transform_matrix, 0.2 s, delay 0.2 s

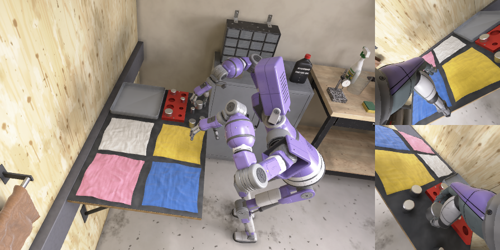R 489 -233 992, 0 0 -100, 93 38 0, 38, tips 14 21 124, 25 73 125, 7 74 125, -10 42 56. L 455 139 1096, 0 0 -100, -100 0 0, 96, tips 15 12 123, 21 -106 124, 4 -106 125, -13 -107 122. Base. Camera 543 1014 1980, 0 -73 -69, -99 -9 9
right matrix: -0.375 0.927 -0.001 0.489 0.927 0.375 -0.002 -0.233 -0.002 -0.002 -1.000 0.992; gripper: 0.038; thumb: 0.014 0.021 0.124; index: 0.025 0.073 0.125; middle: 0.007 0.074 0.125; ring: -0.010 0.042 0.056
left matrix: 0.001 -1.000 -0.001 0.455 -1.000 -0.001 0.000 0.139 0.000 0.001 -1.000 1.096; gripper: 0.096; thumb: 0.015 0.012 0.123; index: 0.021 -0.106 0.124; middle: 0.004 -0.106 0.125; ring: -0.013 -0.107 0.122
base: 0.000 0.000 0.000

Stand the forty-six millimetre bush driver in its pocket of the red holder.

right matrix: -0.200 0.980 -0.006 0.565 0.980 0.200 0.000 -0.242 0.001 -0.006 -1.000 0.993; gripper: 0.023; thumb: 0.016 0.049 0.116; index: 0.022 0.059 0.122; middle: 0.006 0.059 0.120
left matrix: 0.001 -1.000 -0.001 0.455 -1.000 -0.001 -0.001 0.140 0.001 0.001 -1.000 1.096
